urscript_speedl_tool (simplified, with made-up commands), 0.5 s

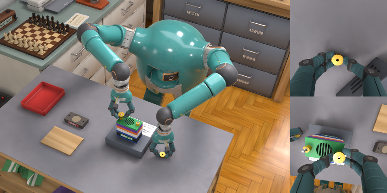R -60 1201 1170, 0 100 0, -97 0 24, 17, tips 0 -18 145, 12 16 146, -12 16 146. L 119 1349 1080, 1 100 -1, -99 1 -14, 17, tips 0 17 145, 12 -18 147, -12 -17 146. Base. Camera 1366, 2 68 73, 100 -3 0

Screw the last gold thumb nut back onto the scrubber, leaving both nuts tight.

right: speedl(in_tool([0.001, -0.001, 0.000, 0.00, 0.00, 0.85]), a=5)
right: rq_move(210)
right: set_thumb([0.000, -0.040, 0.015])
right: set_index([0.000, 0.029, 0.009])
right: set_middle([0.000, 0.029, 0.008])
left: speedl(in_tool([0.000, 0.000, 0.000, 0.00, 0.00, 0.00]), a=5)
left: rq_move(251)
left: set_thumb([0.000, 0.000, 0.000])
left: set_index([0.000, 0.000, 0.000])
left: set_middle([0.000, 0.000, 0.000])
set_base([0.000, 0.000, 0.000])
